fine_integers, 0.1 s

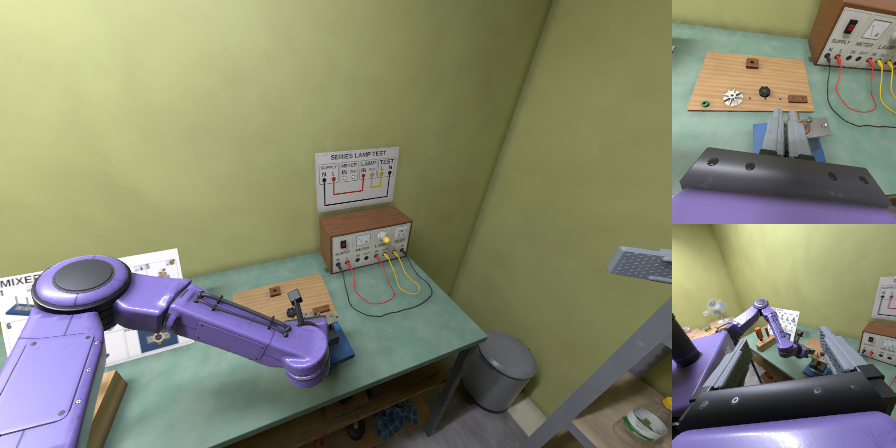R 321 -211 1365, 20 98 -7, 98 -20 1, 94. L 516 184 989, 76 30 -58, 37 -93 0, 8. Base. Camera 138 20 1510, 85 19 -50, 22 -98 0
32141,-21092,136464,-14140,-11562,-13255,9400,51555,18373,98930,-26024,-4983,-13464,769,0,0,0

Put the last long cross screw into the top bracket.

32172,-21114,136458,-14143,-11560,-13250,9400,51565,18364,98715,-26023,-4983,-13461,13,-1,-2,3
